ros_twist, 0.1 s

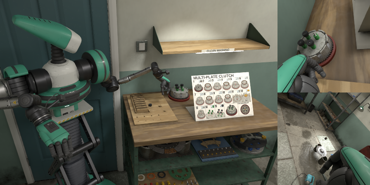R 485 -202 278, 13 2 -99, 97 21 13, 5, tips 15 32 125, 16 61 126, 7 43 74, -10 40 66, -21 39 59. L 138 703 93, 17 -16 -97, -1 -99 17, 21, tips 15 -21 124, 16 -71 125, 6 -44 74, -10 -40 66, -21 -39 60. Base. Camera 1076 -389 801, -67 59 -44, 66 75 0

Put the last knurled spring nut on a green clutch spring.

right_twist: {linear: {x: 0.000, y: 0.000, z: 0.000}, angular: {x: 0.00, y: 0.00, z: 0.00}}
right_gripper: {position: 0.005}
right_thumb: {thumb_x: 0.000, thumb_y: 0.000, thumb_z: 0.000}
right_index: {index_x: 0.000, index_y: 0.000, index_z: 0.000}
right_middle: {middle_x: 0.000, middle_y: 0.000, middle_z: 0.000}
right_ring: {ring_x: 0.000, ring_y: 0.000, ring_z: 0.000}
right_little: {little_x: 0.000, little_y: 0.000, little_z: 0.000}
left_twist: {linear: {x: -0.022, y: -0.129, z: -0.049}, angular: {x: 0.16, y: -0.18, z: -1.24}}
left_gripper: {position: 0.021}
left_thumb: {thumb_x: 0.000, thumb_y: 0.000, thumb_z: 0.000}
left_index: {index_x: 0.000, index_y: 0.000, index_z: 0.000}
left_middle: {middle_x: 0.000, middle_y: 0.000, middle_z: 0.000}
left_ring: {ring_x: 0.000, ring_y: 0.000, ring_z: 0.000}
left_little: {little_x: 0.000, little_y: 0.000, little_z: 0.000}
cmd_vel: {linear: {x: 0.000, y: 0.000}, angular: {z: 0.00}}
